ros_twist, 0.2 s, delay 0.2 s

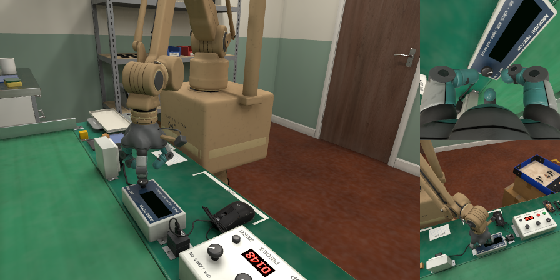R 438 332 106, 5 1 -100, 100 1 5, 41, tips 0 -31 110, 27 16 109, -27 16 110. Camera 660 924 431, -53 -76 -37, -83 56 3

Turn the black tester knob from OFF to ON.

twist: {linear: {x: 0.002, y: -0.003, z: -0.001}, angular: {x: 0.00, y: 0.00, z: 0.00}}
gripper: {position: 0.042}
thumb: {thumb_x: 0.000, thumb_y: 0.000, thumb_z: 0.000}
index: {index_x: 0.000, index_y: 0.000, index_z: 0.000}
middle: {middle_x: 0.000, middle_y: 0.000, middle_z: 0.000}
